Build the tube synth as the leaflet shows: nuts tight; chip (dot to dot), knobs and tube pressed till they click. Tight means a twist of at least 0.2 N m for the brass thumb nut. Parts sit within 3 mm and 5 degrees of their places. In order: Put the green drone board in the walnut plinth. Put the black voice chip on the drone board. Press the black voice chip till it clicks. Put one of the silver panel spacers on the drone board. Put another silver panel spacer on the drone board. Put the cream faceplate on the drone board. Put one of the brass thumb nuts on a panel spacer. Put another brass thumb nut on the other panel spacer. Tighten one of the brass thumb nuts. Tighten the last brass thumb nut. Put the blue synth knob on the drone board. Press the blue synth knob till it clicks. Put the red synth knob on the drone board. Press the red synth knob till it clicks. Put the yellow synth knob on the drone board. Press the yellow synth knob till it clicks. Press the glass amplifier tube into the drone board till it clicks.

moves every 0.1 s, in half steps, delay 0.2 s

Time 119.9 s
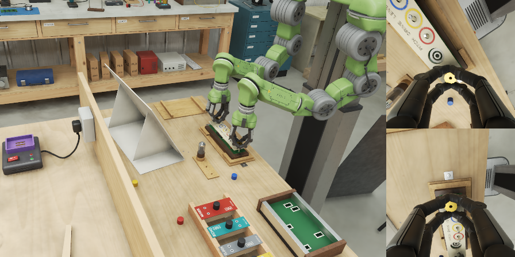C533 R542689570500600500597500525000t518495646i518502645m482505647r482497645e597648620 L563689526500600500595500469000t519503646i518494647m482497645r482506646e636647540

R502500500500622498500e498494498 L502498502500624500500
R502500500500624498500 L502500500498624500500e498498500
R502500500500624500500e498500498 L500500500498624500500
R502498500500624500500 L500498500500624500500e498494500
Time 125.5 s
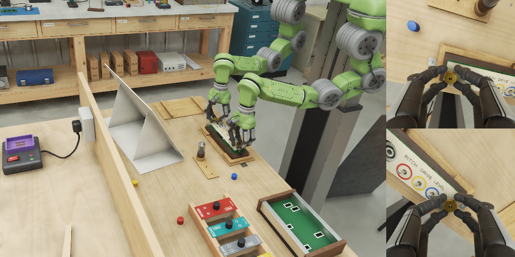C533 R542689569500600501406500534012t518486646i518514646m482514647r482486647e599637621 L563689526500600500439500579011t518513647i518486646m482486647r482514647e638636540

Rt500505500i500495500m500495500r500505500 L500498502i500504500m500505500r500495500
R500500502500508500500t500504500i500495500r500505500 L500498502500508500500i500505500m500505500r500495500
R500500502500550500500t500506497i500490496m500489495r500511495 L502498502500550500500i500505500
R502498502500594500500t500520489i500472483m500470482r500529482e498506498 L502498502500594500500t500488494i500516492m500517491r500484492e496520499
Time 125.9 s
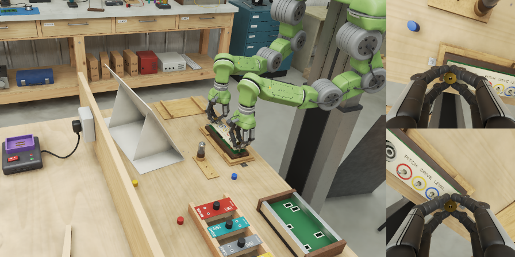C533 R542689570500600500406500534000t518493647i518508647m482507647r482492647e599637621 L563689526500600500439500579000t518505647i518491647m482492647r482508647e638636540

R502498502500618500500t500530480i500460469m500458467r500541468 L500500500500618500500t500483491i500522488m500523487r500477487
R502498502500624500500t500533476i500457463m500454460r500544462 L500500500500624500500t500468478i500541468m500541467r500458467
R500498500500624500500i500457464m500455461r500544463 L500498500500624500500t500470479i500541468r500458467
R500498500500624500500 L502498502500622500500t500472480i500540470m500539470r500460469
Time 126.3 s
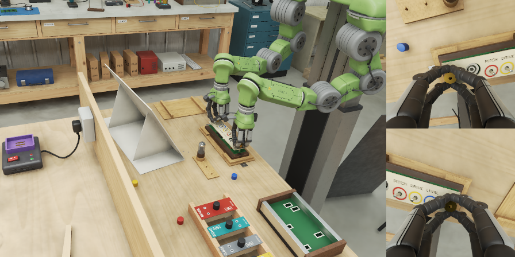C533 R542689570500600501439500579000t519495646i518505646m482505647r482495646e599638621 L563689526500600500491500600000t518504647i518493647m482495646r482506647e638639540

R502498500500624500500m500455462 L502498502500624500500t500473481i500539471m500538471r500461470
R502498500500624500500r500543464 L500498502500624500500t500472479i500541468m500540468r500459467
R502498502500624500500 L500498500500624500500t500471479i500542467m500541467r500458466
R500498502500624500500 L500498502500624500500t499471478i500543466m500541466r500457465
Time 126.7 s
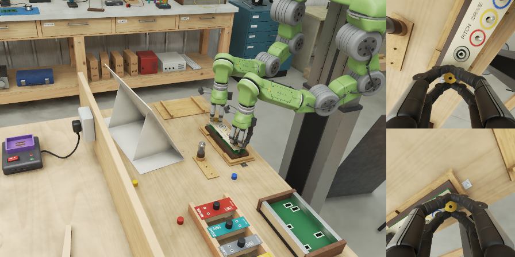C533 R542689570500600500523500597000t519496645i518505646m482505647r482496646e598643620 L563689526500600500571500570000t519502646i518493646m482496646r482505646e637642540

R500500500500622500500 L502498502500624500500t499470478i500543465m500542465r500457464
R502500500500622500500 L502498502500624500500
R502498500500624500500t499531478 L500498502500622500500
R502498502500624498500e495502497 L500498502500622500500t500471478
